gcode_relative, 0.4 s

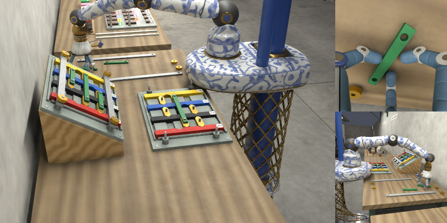R 660 -202 -1, 0 2 -100, 29 96 2, 32, tips 0 -24 132, 21 12 132, -21 12 132. Base. Camera 584 1561 784, -15 -85 -51, -98 18 0

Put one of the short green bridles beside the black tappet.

G91 G1 X0.0 Y0.0 Z0.0 A0.0 B0.0 C0.0 S24.3
M100 (thumb) 0.0 -3.9 0.8
M100 (index) -3.8 -3.0 0.0
M100 (middle) 2.9 -1.6 0.8
